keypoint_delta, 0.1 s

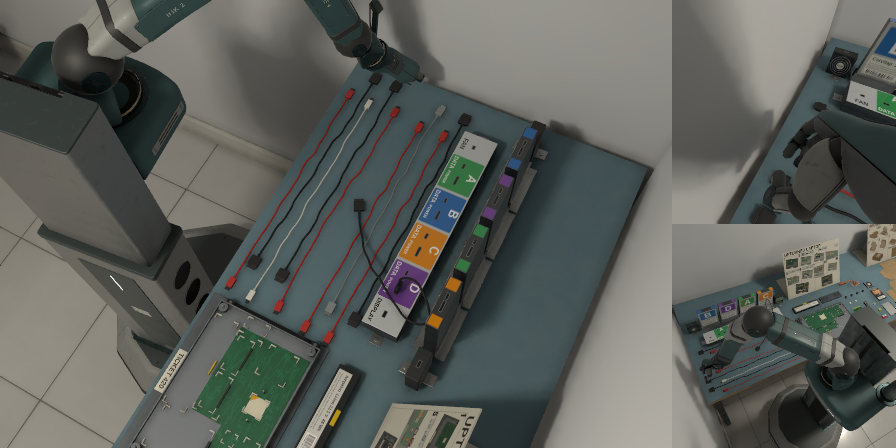R 38 1370 1061, -6 84 55, 85 33 -41, 11, tips 18 29 106, 18 66 108, 7 44 74. Base. Camera 1431, -7 89 45, 100 7 0

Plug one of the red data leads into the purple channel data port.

R481510493501500500511500499t500499500i500500500m500500500 B500500500
